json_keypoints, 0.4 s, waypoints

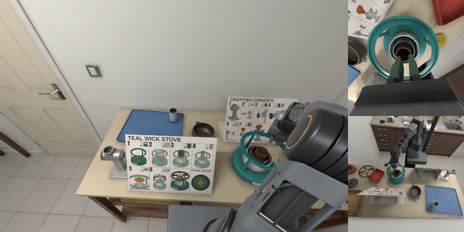R 418 -281 246, 14 -11 -98, -61 -79 0, 16. Base. Head 2 43. Camera 23 169 751, 73 3 -68, 4 -100 0
{"arm": {"points": [401.7, -268.4, 364.4, 428.8, -267.2, 246.2, 407.1, -295.3, 246.3]}, "base": [0.0, 0.0, 0.000], "head": [0.036, 0.750]}

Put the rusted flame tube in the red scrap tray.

{"arm": {"points": [399.8, -249.1, 318.7, 444.0, -223.9, 200.4, 388.7, -299.4, 200.7]}}
